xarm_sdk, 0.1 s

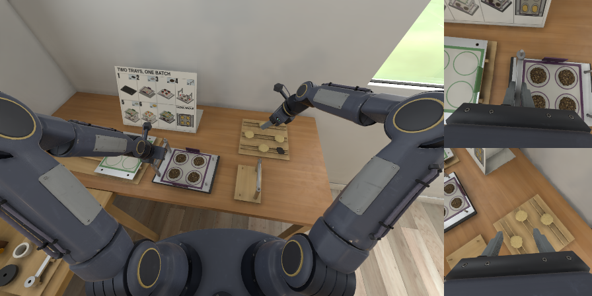R 590 -211 174, 32 38 -87, 76 -65 0, 65. L 482 258 91, 45 -10 -89, -22 -98 0, 11. Base. Camera 47 -1 718, 60 -1 -80, -1 -100 0
right.set_servo_cartesian([589.8, -210.6, 174.3, -179.9, -29.7, 49.5])
right.set_gripper_position(498)
left.set_servo_cartesian([481.7, 258.4, 90.8, -179.8, -27.6, -12.7])
left.set_gripper_position(88)
base.move(0.0, 0.0, 0.0)

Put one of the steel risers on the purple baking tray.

right.set_servo_cartesian([589.8, -210.7, 174.3, -179.8, -29.7, 49.4])
left.set_servo_cartesian([481.6, 258.4, 85.2, -179.9, -27.5, -12.7])
left.set_gripper_position(3)
base.move(0.1, -0.1, 0.0)
